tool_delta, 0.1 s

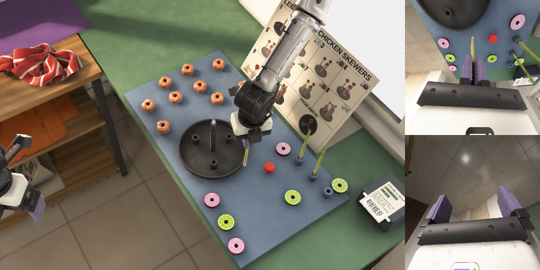R -372 823 371, 0 100 0, 99 0 -13, 94. L 122 1013 650, 0 100 0, 98 0 21, 6. Base. Camera 1219, 0 84 55, 100 0 0

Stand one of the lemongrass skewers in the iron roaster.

L526451507500500500499
